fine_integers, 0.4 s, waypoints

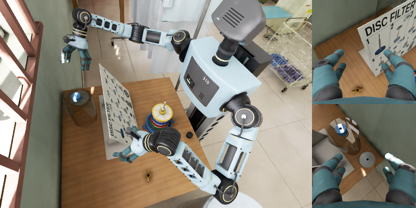R 586 -377 254, 41 38 -83, 67 -74 0, 95, tips 19 -56 131, 19 56 131, -19 56 131, -19 -56 131. L 501 98 221, 46 -47 -75, -71 -71 0, 90, tips 19 53 131, 19 -53 131, -19 -53 131, -19 52 132. Base. Camera 572 326 848, -35 -46 -81, -89 44 13
58610,-37678,25361,-26226,-10107,-8071,9520,1857,-5572,13104,1857,5567,13098,-1857,5574,13079,-1857,-5565,13131,50121,9838,22077,25046,-10368,9394,8961,1858,5281,13129,1857,-5300,13137,-1857,-5318,13104,-1857,5247,13158,0,0,0

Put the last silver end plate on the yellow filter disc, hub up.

63674,-36085,8841,-26551,-9648,-8156,9604,1857,-5591,13100,1857,5649,13088,-1857,5609,13071,-1857,-5643,13122,50182,9863,22043,25052,-10364,9393,8958,1858,5303,13126,1857,-5335,13131,-1857,-5322,13108,-1857,5285,13152,-11,5,-1
